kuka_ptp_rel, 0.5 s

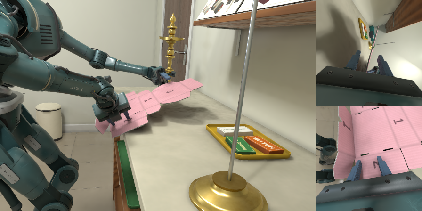R joints 40 73 -71 121 90 -27 -69, 385 -169 816, 31 70 -65, 91 -1 42, 46. L joints 57 26 -57 47 145 -62 -29, 628 84 904, 20 -97 -10, -37 -17 91, 51. Torso joints 350. Base. Camera 338 -1023 1096, 21 94 -25, 98 -20 6

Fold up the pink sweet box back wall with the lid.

R: PTP_REL {A1 0.02, A2 0.00, A3 0.02, A4 -0.01, A5 0.07, A6 -0.04, A7 -0.03}
L: PTP_REL {A1 -1.11, A2 -11.41, A3 10.90, A4 -14.07, A5 -3.57, A6 -9.46, A7 -5.00}
